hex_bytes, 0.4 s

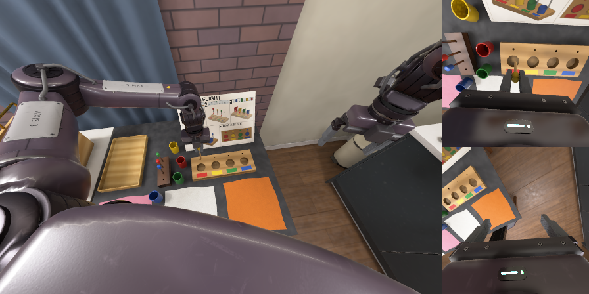R 352 348 233, 0 100 0, 97 0 -25, 110. L -102 573 366, -1 100 0, 99 1 11, 15. Base. Camera 753, 0 84 55, 100 0 0

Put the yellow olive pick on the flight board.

7FF809802800800800000909A5B8AC800800800EA7800800800
